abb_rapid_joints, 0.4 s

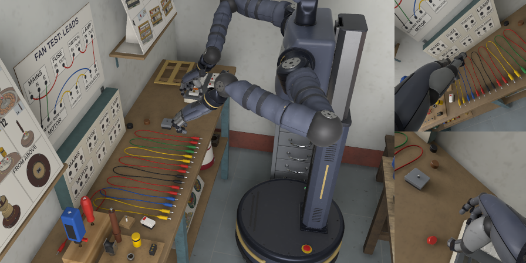R joints 91 31 -113 115 45 -73 102, 493 -84 881, -7 0 -100, 100 -7 -7, 38, tips 15 10 124, 15 83 125, 7 43 74, -10 40 66, -21 39 59. L joints 68 107 -57 135 82 -62 35, 380 390 1070, 0 0 -100, -100 0 0, 0, tips 64 -96 80, 23 -80 105, 5 -84 111, -13 -78 106, -31 -69 91. Torso joints 701. Base. Camera 137 1464 1947, 17 -76 -63, -98 -19 -3
T_ROB_R: MoveAbsJ [90.7,30.8,-113.4,115.4,45.3,-72.8,101.9], vmax, fine, tool0;
T_ROB_R: g_MoveTo 37.7;
T_ROB_R: Set_thumb [14.9,10.4,124.3];
T_ROB_R: Set_index [15.1,83.2,125.4];
T_ROB_R: Set_middle [6.6,43.2,73.8];
T_ROB_R: Set_ring [-9.8,40.5,66.0];
T_ROB_R: Set_little [-21.0,38.8,59.4];
T_ROB_L: MoveAbsJ [67.7,107.1,-57.2,135.5,82.2,-61.9,35.2], vmax, fine, tool0;
T_ROB_L: g_MoveTo 0.0;
T_ROB_L: Set_thumb [64.3,-96.0,80.0];
T_ROB_L: Set_index [23.0,-80.3,104.8];
T_ROB_L: Set_middle [4.7,-84.2,111.0];
T_ROB_L: Set_ring [-13.4,-78.4,106.1];
T_ROB_L: Set_little [-31.4,-68.8,91.2];
Set_torso [701.2];
Set_base [0.0,0.0,0.0];

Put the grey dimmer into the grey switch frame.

T_ROB_R: MoveAbsJ [88.3,15.3,-110.0,97.3,48.1,-72.1,99.6], vmax, fine, tool0;
T_ROB_R: Set_thumb [15.0,10.5,124.3];
T_ROB_R: Set_index [15.4,82.7,124.9];
T_ROB_R: Set_middle [6.6,43.2,73.9];
T_ROB_R: Set_ring [-9.8,40.7,65.7];
T_ROB_R: Set_little [-21.6,38.7,59.5];
T_ROB_L: MoveAbsJ [67.7,107.1,-57.3,135.4,82.3,-61.9,35.1], vmax, fine, tool0;
T_ROB_L: Set_thumb [64.8,-95.8,79.3];
T_ROB_L: Set_index [22.9,-81.0,105.3];
T_ROB_L: Set_middle [4.7,-84.1,111.0];
T_ROB_L: Set_ring [-13.4,-78.3,106.0];
Set_base [0.1,0.0,0.0];
